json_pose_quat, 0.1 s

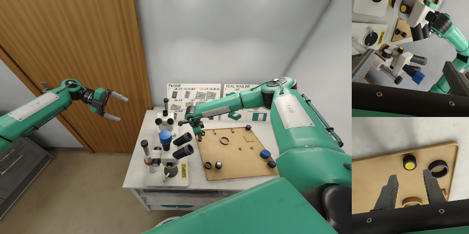R 563 -328 66, -8 -33 -94, 97 -23 0, 40. L 646 96 327, -29 -81 -50, 9 -55 83, 110. Base. Camera 136 -25 693, 70 -22 -68, -30 -95 0
{"right": {"position": [0.563, -0.328, 0.066], "rotation": [0.109, 0.771, 0.612, -0.136], "gripper": 0.040}, "left": {"position": [0.646, 0.096, 0.327], "rotation": [0.475, 0.866, -0.032, -0.152], "gripper": 0.110}, "base": [0.000, 0.000, 0.000]}

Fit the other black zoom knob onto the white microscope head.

{"right": {"position": [0.563, -0.330, 0.060]}}
